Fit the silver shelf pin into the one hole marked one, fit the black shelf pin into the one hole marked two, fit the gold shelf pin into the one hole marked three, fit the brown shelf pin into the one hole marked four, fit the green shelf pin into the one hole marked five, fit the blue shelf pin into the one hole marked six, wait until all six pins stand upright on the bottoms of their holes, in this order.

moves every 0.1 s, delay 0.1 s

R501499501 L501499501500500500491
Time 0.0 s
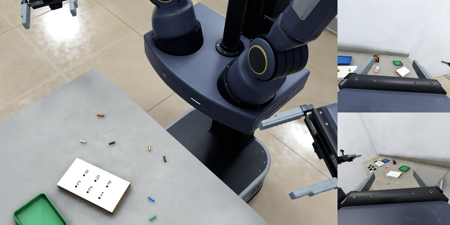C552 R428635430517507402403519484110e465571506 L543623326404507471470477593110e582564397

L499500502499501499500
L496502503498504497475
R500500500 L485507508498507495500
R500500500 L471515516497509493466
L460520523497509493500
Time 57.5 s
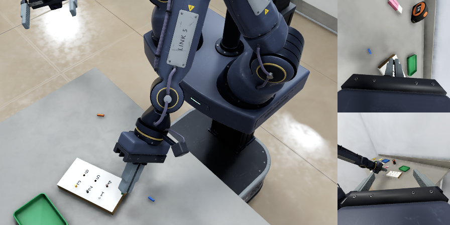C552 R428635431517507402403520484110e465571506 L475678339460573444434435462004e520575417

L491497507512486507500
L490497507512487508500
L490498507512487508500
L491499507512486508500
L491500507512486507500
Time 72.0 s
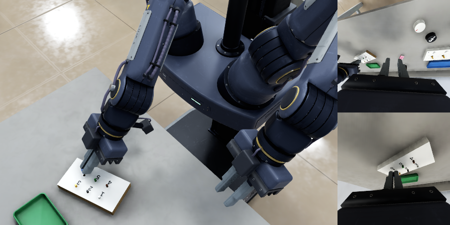C552 R452682354449581472548500412004e510587426 L526655325452585478543500410021e593568395

R501502500
R501505500
R500506500
R499504501
R500503502
R500502502
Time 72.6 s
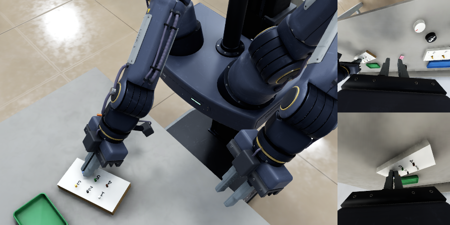C552 R452685353449581472548500412004e510589425 L526655325452585478543500410021e593568395

hold
hold
hold
R500499501500500501514
R500499501500500501506
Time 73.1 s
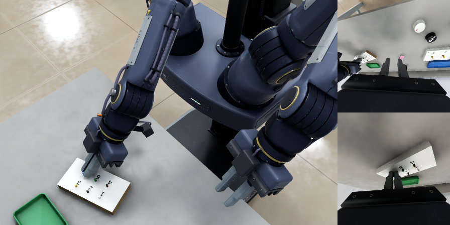C552 R452685354449581472548500412004e511589425 L526655325452585478543500410021e593568395

hold
hold
hold
hold
hold
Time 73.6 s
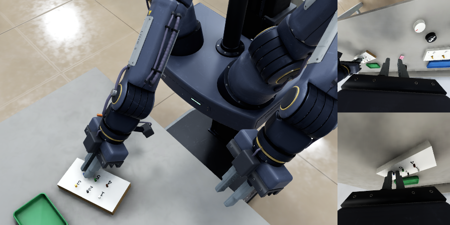C552 R452685354448581472548501412010e511589425 L526655325452585478543500410021e593568395

hold
R501491502499500500505
R501482504499500500520
R503471511500500500500
R506464519501500500525
R509462527
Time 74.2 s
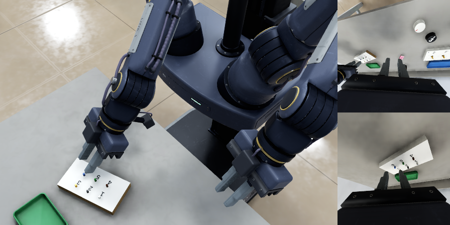C552 R453677356448581472548500412036e511585429 L526655325452585478543501410021e593568395

R510466531
R508474526
R505482517
R502490509 L500499501
hold
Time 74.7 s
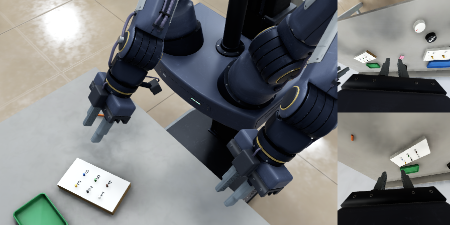C552 R457663368448581472548500412040e513574444 L526655325452585478543501409021e593568394

hold
hold
hold
hold
hold
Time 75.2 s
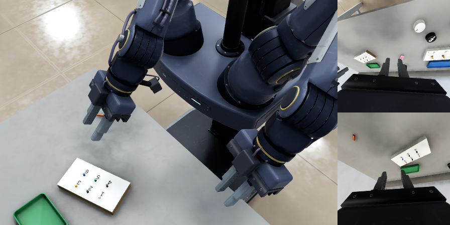C552 R457663368448581472548501412040e513574445 L526655325452585478543500410021e593568395

hold
hold
hold
hold
hold
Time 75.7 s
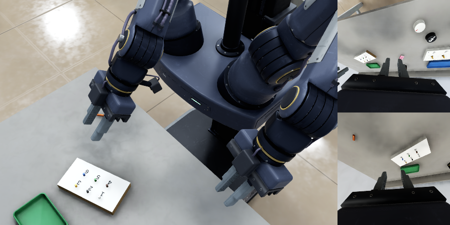C552 R457663368448581472548501412040e513574445 L526655325452585478543500410021e593568395

hold
hold
hold
hold
hold
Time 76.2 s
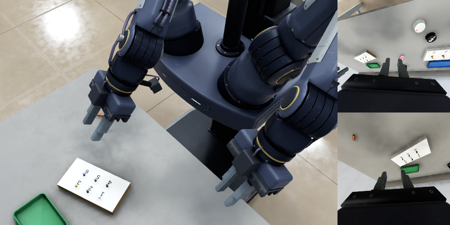C552 R457663368448581472548501412040e513574445 L526655325452585478543500410021e593568395

done
